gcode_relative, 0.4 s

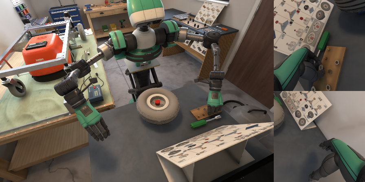R 584 -436 194, 0 0 -100, 89 46 0, 95, tips 15 -8 124, 21 102 126, 4 102 125, -12 103 122, -27 100 104. L 618 190 26, 13 7 -99, -76 65 -5, 7, tips 15 -32 124, 15 -63 125, 6 -43 72, -9 -40 65, -21 -39 59. Base. Camera 939 -349 690, -70 20 -69, 34 94 -7

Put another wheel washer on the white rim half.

T1 G91 G1 X0.0 Y0.0 Z0.0 A0.0 B0.0 C0.0 S95.4
T2 G91 G1 X-0.5 Y0.0 Z5.5 A0.0 B0.0 C0.0 S4.6
